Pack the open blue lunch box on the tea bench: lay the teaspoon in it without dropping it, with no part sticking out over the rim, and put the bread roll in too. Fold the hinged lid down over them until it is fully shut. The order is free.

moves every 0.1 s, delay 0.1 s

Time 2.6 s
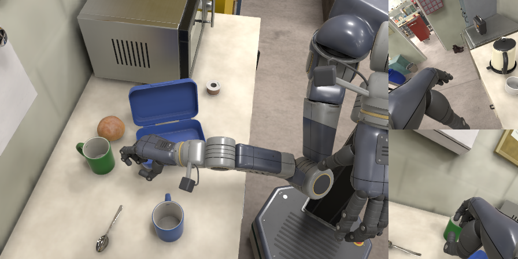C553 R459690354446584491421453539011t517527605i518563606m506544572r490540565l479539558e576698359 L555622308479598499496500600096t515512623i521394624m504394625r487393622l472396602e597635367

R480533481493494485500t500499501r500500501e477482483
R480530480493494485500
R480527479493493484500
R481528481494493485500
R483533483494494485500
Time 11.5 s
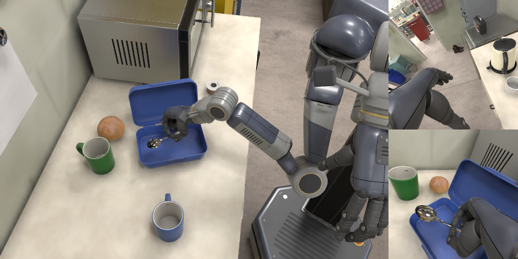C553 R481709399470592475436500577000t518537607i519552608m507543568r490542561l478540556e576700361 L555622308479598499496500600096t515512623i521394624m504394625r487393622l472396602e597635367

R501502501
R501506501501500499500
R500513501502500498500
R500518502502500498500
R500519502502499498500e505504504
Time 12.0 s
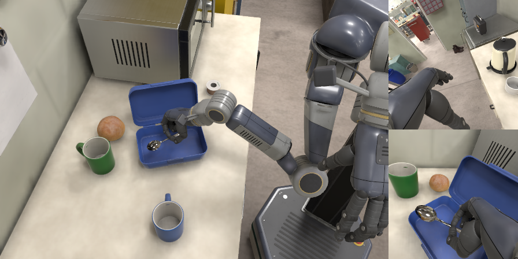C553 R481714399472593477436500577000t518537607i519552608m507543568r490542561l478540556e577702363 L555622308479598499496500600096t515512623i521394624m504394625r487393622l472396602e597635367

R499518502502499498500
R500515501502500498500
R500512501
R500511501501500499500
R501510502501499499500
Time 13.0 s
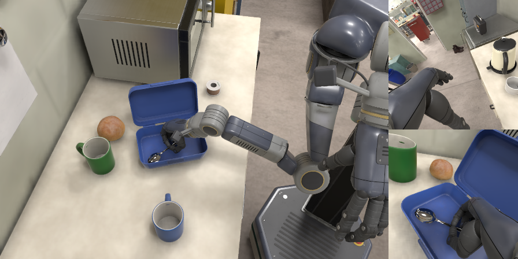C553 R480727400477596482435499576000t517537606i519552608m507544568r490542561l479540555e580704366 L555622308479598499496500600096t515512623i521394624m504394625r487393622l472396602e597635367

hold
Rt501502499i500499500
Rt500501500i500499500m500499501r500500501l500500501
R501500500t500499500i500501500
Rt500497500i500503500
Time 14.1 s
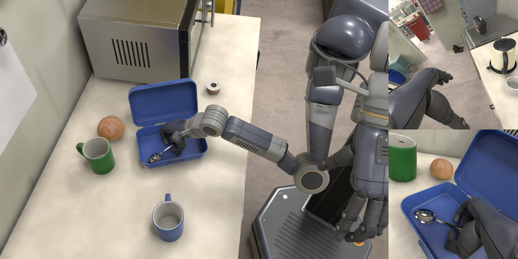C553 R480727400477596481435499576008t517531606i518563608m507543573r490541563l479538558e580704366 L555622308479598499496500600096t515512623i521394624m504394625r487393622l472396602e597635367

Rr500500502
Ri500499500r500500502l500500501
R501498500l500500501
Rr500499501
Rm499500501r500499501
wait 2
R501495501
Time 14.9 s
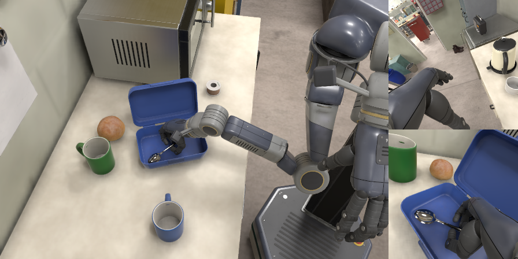C553 R480727400477596481435499576007t517531606i518562608m506544574r490540566l478539559e580704366 L555622308479598499496500600096t515512623i521394624m504394625r487393622l472396602e597635367

R501491501
R501485500
R499480499
R495473497501500500500
R489469495503500501500
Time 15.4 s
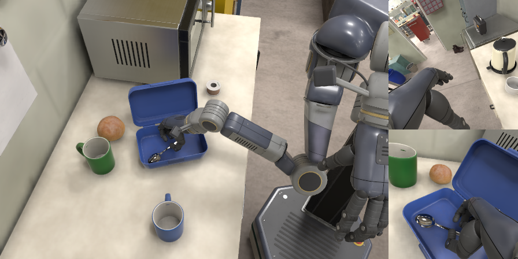C553 R479719400477596482435499576007t517531606i518562608m506544574r490540566l478539559e574701362 L555622308479598499496500600096t515512623i521394624m504394625r487393622l472396602e597635367

R475473490508501503500
R462480485514501505500
R454490485516501506500
R451497490515500504500
R452496503512500500500e462481498
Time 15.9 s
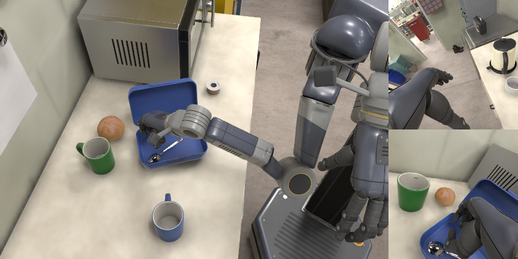C553 R460709394471596502436479574007t517531606i518562608m506544574r490540566l478539559e561694358 L555622308479598499496500600096t515512623i521394624m504394625r487393622l472396602e597635367

R454490516507500495500
R459484528501500491500
R465482536498500488500
R472486535496500488500
R478492530496501491500
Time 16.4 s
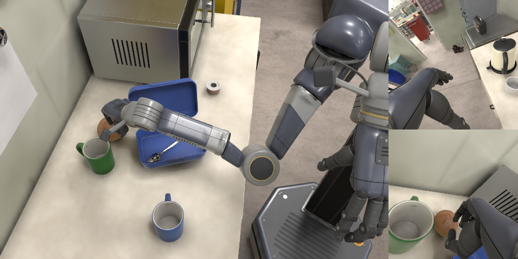C553 R437702407487599509433484573007t517531606i518562608m506544574r490540566l478539559e532675363 L554622308479598499496500600096t515512623i521394624m504394625r487393622l472396602e597635368

R487499519497501494500
R495504508498500497500
R500503502
R501500500
hold
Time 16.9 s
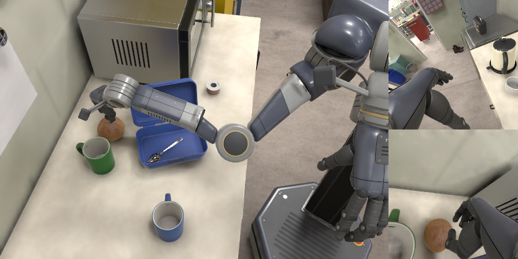C553 R431703414495600505433493574007t517531606i518562608m506544574r490540566l478539559e525671368 L555622308479598499496500600096t515512623i521394624m504394625r487393622l472396602e597635367

hold
hold
Rt501497504i499505506m500500504r500500501
Rt501486514i498518515m500502519r500497512l501499504
R502499500t502470518i498532517m498523542r498512541l501501526
Rt499466513i502535509m498555545r497539554l497524546
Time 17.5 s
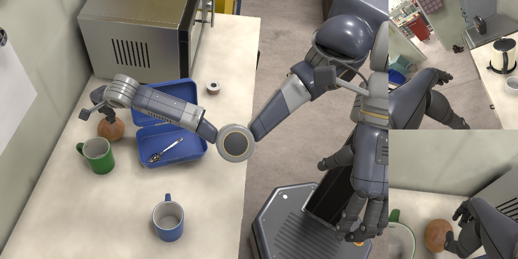C553 R431703414495600505433493574031t518517620i516581624m505546596r490538582l480537567e525671368 L554622308479598499496500600096t515512623i521394624m504394625r487393622l472396602e597635367

Rt497471504i505522502m499553530r497565541l492559540
Ri505511498m500539509r499549517l492562517
Rt498493498m500518500r501526501l497539498
Rr500513498l500515493
Rl500507496
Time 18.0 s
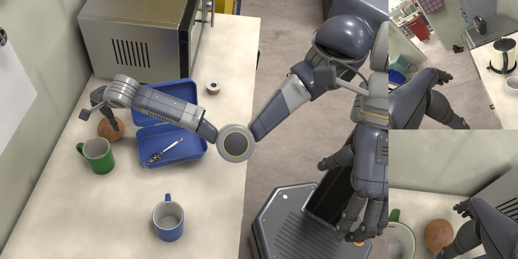C553 R431703414495600505433493574096t515488623i521603625m504605625r488601623l472599605e525671368 L554622308479598499496500600096t515512623i521394624m504394625r487393622l472396602e597635367

hold
Ri500503499
hold
hold
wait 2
R501502501
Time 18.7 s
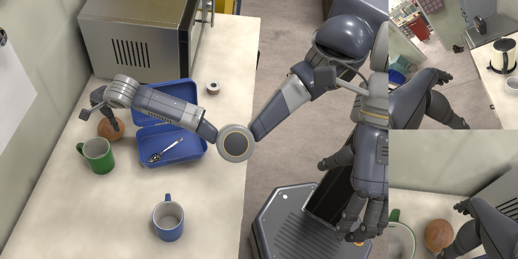C553 R431703414495600505433493574096t515488623i521605624m504606625r487607622l473601604e525671368 L554622308479598499496500600096t515512623i521394624m504394625r487393622l472396602e597635367

R501507501500501500500
R501514501
R501520501e501505502
R501523501
R501523500
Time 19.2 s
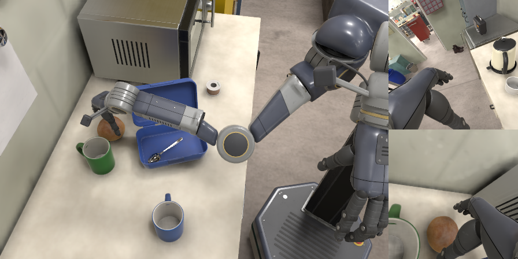C553 R431712414495600505433493574096t515488623i521605624m504606625r487607622l473601604e526674369 L554622308479598499496500600096t515512623i521394624m504394625r487393622l472396602e597635367

R502520500500501500500
R502515500
R502511501500500500500
R501508501
R501503500
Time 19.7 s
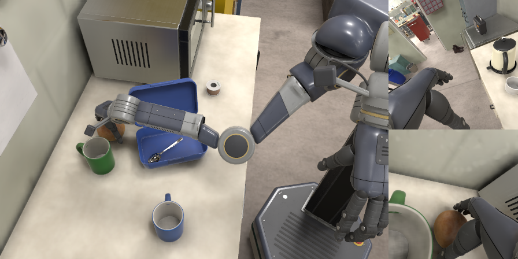C553 R431721414496600505434493575096t515488623i521605624m504606625r487607622l473601604e527677371 L555622308479598499496500600096t515512623i521394624m504394625r487393622l472396602e597635367

hold
hold
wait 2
R502498501
hold
hold
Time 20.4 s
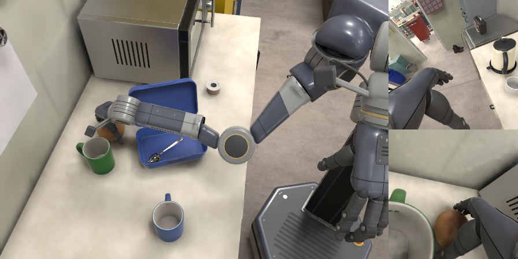C553 R431721414496600505434493575096t515488623i521605624m504606625r487607622l473601604e527677371 L554622308479598499496500600096t515512623i521394624m504394625r487393622l472396602e597635367

hold
Rt500513501i500492501m500492500r500492500l500495503
Rt500516501i500488501m500488500r500488500
Ri500489500m500488500
Ri500494499m500495500r500491500l500497501
Ri500499499m500495500r500496500
Rt500506500m500499500r500494500l500495502
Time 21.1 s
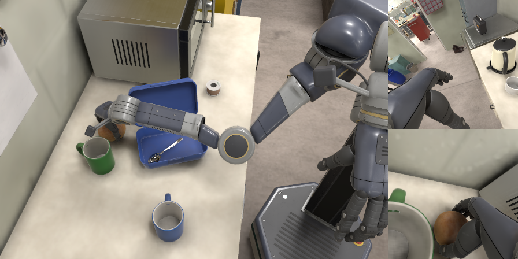C553 R431721414496600505434493575076t515502624i521593625m504594625r487593622l473595607e527677371 L554622308479598499496500600096t515512623i521394624m504394625r487393622l472396602e597635367

Rt500510500i500497500m500498500
Rt500515500i500495501m500497500
Rt500512500i500495501r500498500l500497501
Rt500507500i500496500m500497500r500497500l500497501
Rt500503500m500497500r500496500l500497501
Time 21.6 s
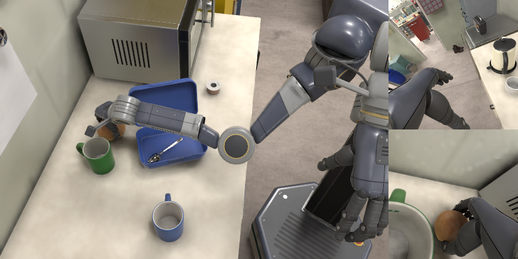C553 R431721414496600505434493575063t515513624i521590626m504592625r487589622l472590609e527677371 L554622308479598499496500600096t515512623i521394624m504394625r487393622l472396602e597635367

Rt500501500
Rr500497500l500498500
Rt500501500
R502497500t500501500i500499500
R502493500
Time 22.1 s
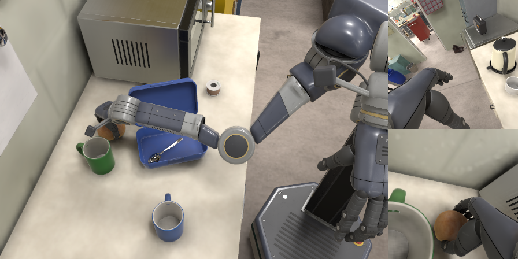C553 R431721414496600505434493575064t515511624i521589625m504590625r487585622l473586609e527677371 L554622308479598499496500600096t515512623i521394624m504394625r487393622l472396602e597635367

R502488500t500501500
R502483500
R503477498501499502500
R504471497503497505500
R508465494504495508500e512502484
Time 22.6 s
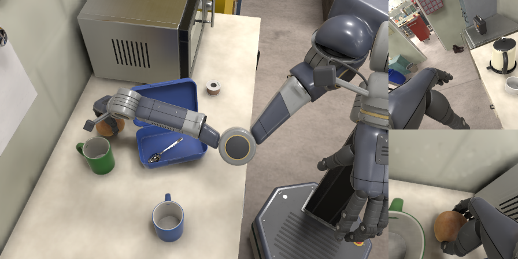C553 R432711413492599507433489573064t515510624i521589625m504590625r487585622l472586609e528676368 L554622308480598499496500600096t515512623i521394624m504394625r487393622l472396602e597635367

R514460489506494511500e520506479
R521463481506493513500
R529473473506492514500
R535486469504492512500
R539497469502491510500
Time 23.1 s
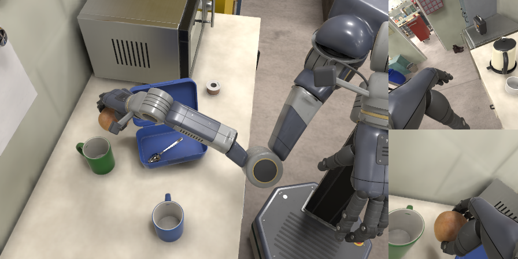C553 R443694402467593514428466561064t515510624i521589625m504590625r487585622l472586609e548686357 L555622308480598499496500600096t515512623i521394624m504394625r487393622l472396602e597635367

R543503474499491506500
R547503482497491501500e543522503
R549502491495490496500
R550500501493489491500
R549501508492490488500
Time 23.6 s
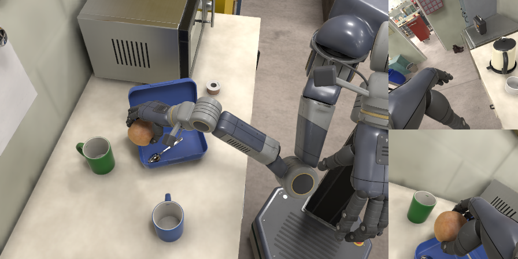C553 R468695393465594501418469548064t515510624i521589625m504590625r487585622l472586609e569698360 L555622308480598499496500600096t515512623i521394624m504394625r487393622l472396602e597635367

R547504511492491487500
R541510511494492487500
R531518509495493488500
R520520506496495491500
R510515504
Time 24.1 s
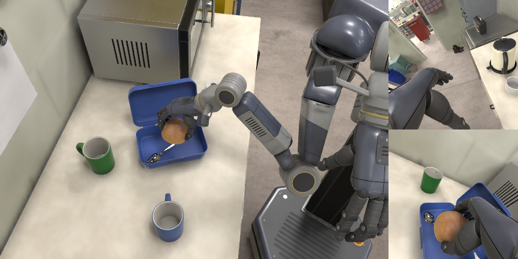C553 R488702397486598488408491538064t515510624i521589625m504590625r487585622l472586609e571701363 L555622308479598499496500600096t515512623i521394624m504394625r487393622l472396602e597635367

R504509502
R502504500500500499500
hold
hold
hold
hold
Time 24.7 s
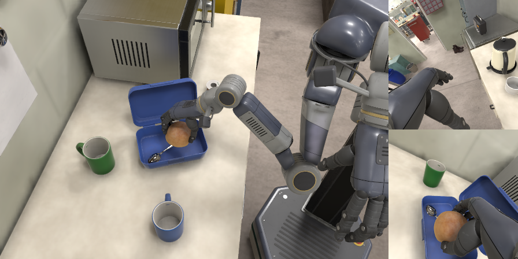C553 R489705398487598487408493538064t515510624i521589625m504590625r487585622l472586609e573702364 L554622308479598499496500600096t515512623i521394624m504394625r487393622l472396602e597635367

R501501501
R501505501
R501511500
R501516500499499500500e513506507
R501518501e514506509
R501518501e514507510
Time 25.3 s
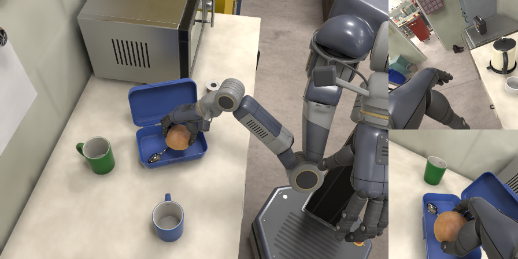C553 R488711398488598486407494537064t515510624i521589625m504590625r487585622l472586609e578705368 L555622308479598499496500600096t515512623i521394624m504394625r487393622l472396602e597635367

R501515500e512506509
R502513500e510505508
R502510500e508503506
R501506501e505502503
R501503501e502501501
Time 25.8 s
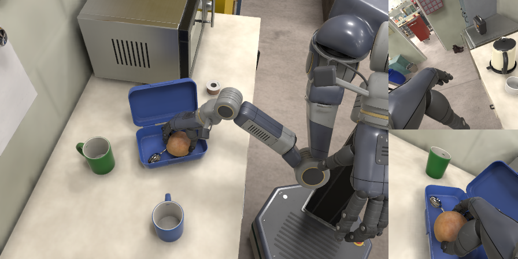C553 R488719398488598486407493537064t515510624i521589625m504590625r487585622l472586609e583707372 L555622308479598499496500600096t515512623i521394624m504394625r487393622l472396602e597635367

Re501501500
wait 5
R501500500
hold
hold
R501499501500499501500
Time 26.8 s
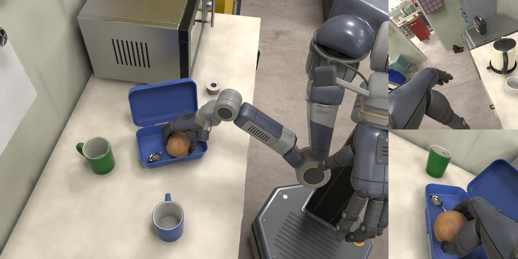C553 R488720398488598486407494537064t515510624i521589625m504590625r487585622l472586609e583707372 L555622308479598499496500600096t515512623i521394624m504394625r487393622l472396602e597635367

Rt500501500i501500500
R502499500500500500500t500497501i500503501m500502500r500503500l500503499
Rt499489501i500508501m500507500r500511500l500510497
R501499500t500484500i500510500m500511500r500516500l500514495
Rt500486499i500508499m500509500
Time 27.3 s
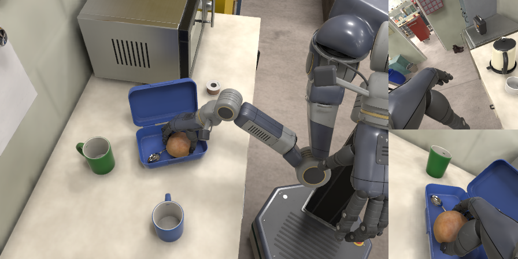C553 R488719398487598486407493537077t515503625i521595626m504594625r487592622l472593608e583707373 L555622308479598499496500600096t515512623i521394624m504394625r487393622l472396602e597635367

Rt500493499
hold
hold
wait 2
R501495500
R502491500
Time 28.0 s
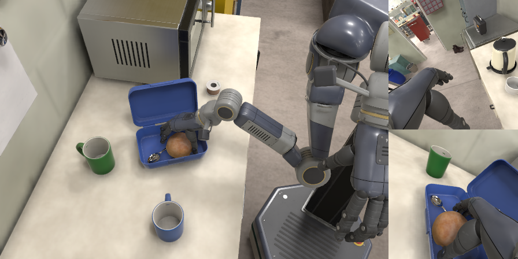C553 R488719398488598486407493537093t515493624i521601625m504601625r487601622l472601604e583707372 L555622308479598499496500600096t515512623i521394624m504394625r487393622l472396602e597635367

R502487500
R501484501
R501480501
R501475500499501500500
R502469501495504501500
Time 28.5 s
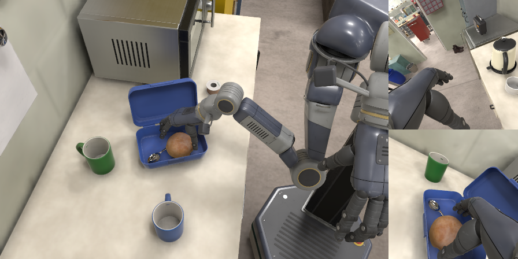C553 R488711398487598486407493537093t515493624i521601625m504601625r487601622l472601604e575704367 L555622308479598499496500600096t515512623i521394624m504394625r487393622l472396602e597635367

R502466503491508503500
R502466503488510504500
R502469503487511504500e475477479
R502471503487512504500
R502472503487512505500
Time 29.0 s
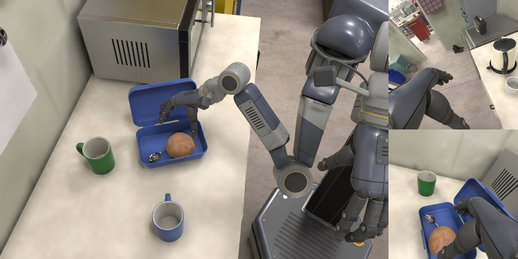C553 R488693399478593470415497553093t515493624i521601625m504601625r487601622l472601604e562693356 L555622308479598499496500600096t515512623i521394624m504394625r487393622l472396602e597635367

R502472503488512506500
R502471504489513506500
R502469504489513506500
R500466505490514505500
R497463511493515503500
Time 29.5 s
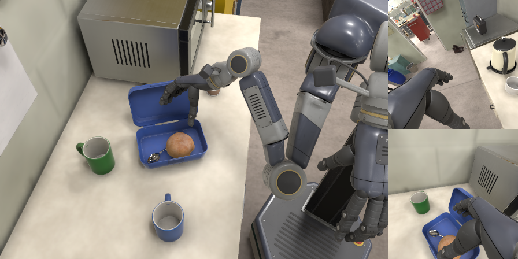C553 R488676400460581458431503572093t515493624i521601625m504601625r487601622l472601604e553681350 L555622308479598499496500600096t515512623i521394624m504394625r487393622l472396602e597635367

R493464518495516500500
R488484528498515494500
R483506536501513490500
R482512540502511487500
R483507540503509486500
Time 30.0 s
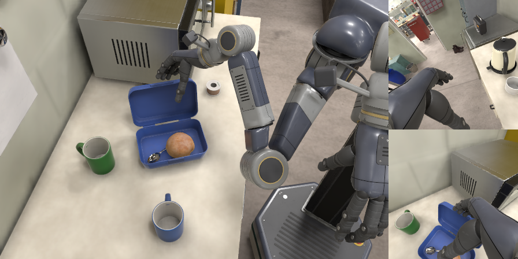C553 R480668415457584467455511588093t515493624i521601625m504601625r487601622l472601604e536670355 L554622308479598499496500600096t515512623i521394624m504394625r487393622l472396602e597635367

R486505535503506487500e473487521
R489506528502505489500e480489518
R493508516501504493500
R497508505501502497500
R500505501500501499500
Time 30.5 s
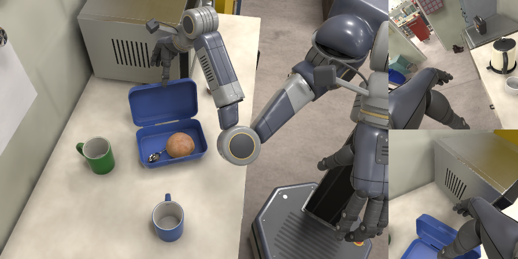C553 R474673430472592473467517593093t515493624i521601625m504601625r487601622l472601604e527666363 L554622308479598499496500600096t515512623i521394624m504394625r487393622l472396602e597635367

hold
R502499500
hold
Rt500504500i500495500m500496500r500497500l500497501
R501501499t500512500i500487500m500488500r500489500l500491504
R501504499t500512500i500488500r500489500
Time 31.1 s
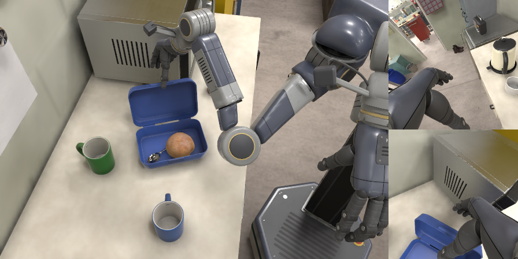C553 R474674430472592474467517593088t515495625i521598625m504599625r487600622l472599605e527667363 L554622308479598499496500600096t515512623i521394624m504394625r487393622l472396602e597635367

R500509498t500511500i500491500m500489500r500489500l500493503
R500514496t500504500i500498500m500499500l500494502
R500518495501500500500t500503500i500498500m500497500r500498500l500496501
R499520494501499500500t500503500i500498500m500499500r500499500
R499522493t500507500i500496500m500497500
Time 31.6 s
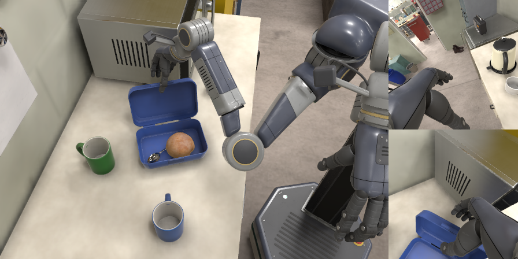C553 R473681428472593474467516593065t515507625i521587625m504588625r487587622l472588609e532673361 L554622308479598499496500600096t515512623i521394624m504394625r487393622l472396602e597635367

R499520492t500501500i500499500m500499500
R501507489502501500500t500498500m500499500
R503494484504501501500
R505487480506502501500
R505486480507503501500
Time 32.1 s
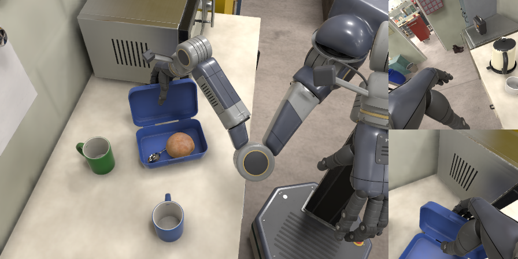C553 R473686421471593478468512594062t515508625i521585625m504586625r487587622l472588609e540678357 L554622308480598499496500600096t515512623i521394624m504394625r487393622l472396602e597635367

R505488482507502501500
R504492484505502501500
R503496489503501500500
R503498494502501500500
R502499497
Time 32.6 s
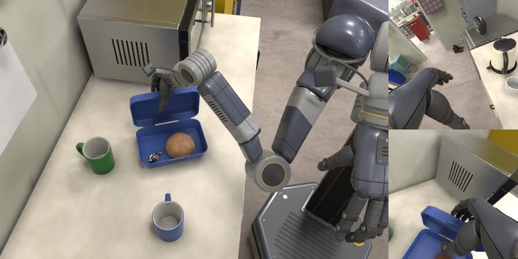C553 R474682413470595489471502596063t515508625i521585625m504586625r487587622l472588609e546681354 L555622308479598499496500600096t515512623i521394624m504394625r487393622l472396602e597635367

hold
hold
hold
R502499498501500500500
R503499495502500500500
R504499490504500500500
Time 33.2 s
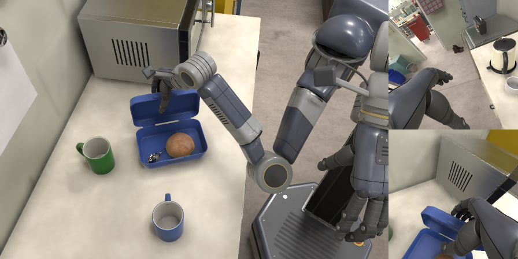C553 R474682412470595491472500596063t515508625i521585625m504586625r487587622l472588609e547681354 L554622308479598499496500600096t515512623i521394624m504394625r487393622l472396602e597635367

R505501485506501501500
R506504481507502501500
R507506479508503501500
R510511481509503501500
R513515485510503502500e529520506
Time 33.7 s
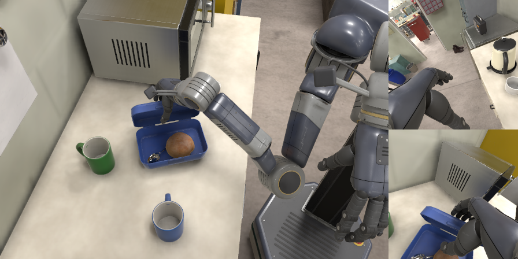C553 R477684403468595504475487596063t515508625i521585625m504586625r487587622l472588609e559690354 L555622308479598499496500600096t515512623i521394624m504394625r487393622l472396602e597635367

R514517488509503502500e528520509
R514518489509503501500
R512518489509503501500
R509518487508502501500
R507518486508502501500
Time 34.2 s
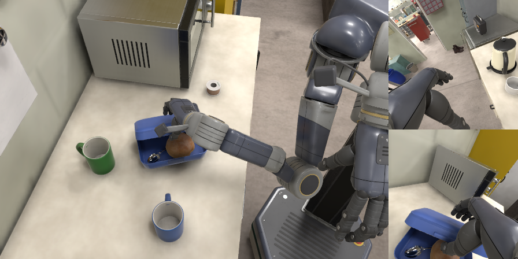C553 R483694397466591523482469593063t515508625i521585625m504586625r487587622l472588609e573700361 L555622308479598499496500600096t515512623i521394624m504394625r487393622l472396602e597635367

R505519486508502501500
R504517485506502501500
R503513483504501500500
R502508483
R501503484500500500500
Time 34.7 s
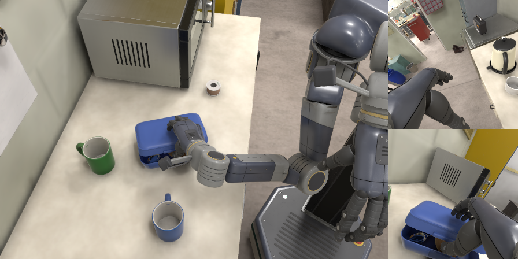C553 R485704388466587535485458590063t515508625i521585625m504586625r487587622l472588609e577703364 L554622308479598499496500600096t515512623i521394624m504394625r487393622l472396602e597635367

R501502484
R501502485
R501501488
R501500492
R501500496
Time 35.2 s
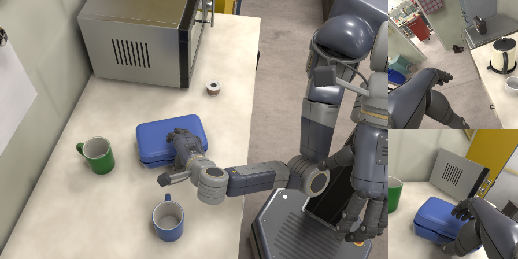C553 R485705380465587535485458590063t515508625i521585625m504586625r487587622l472588609e576701362 L555622308479598499496500600096t515512623i521394624m504394625r487393622l472396602e597635367

hold
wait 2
R502500500
R502503500
R501505500
R501505501
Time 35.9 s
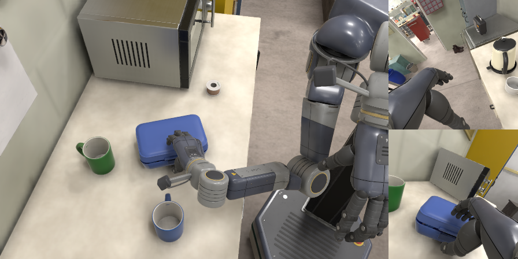C553 R485706380466587534485459590063t515508625i521585625m504586625r487587622l472588609e576701362 L555622308479598499496500600096t515512623i521394624m504394625r487393622l472396602e597635367

R501504501
R501504500
R501506500
R501508501r500498500
R501509501m500498500
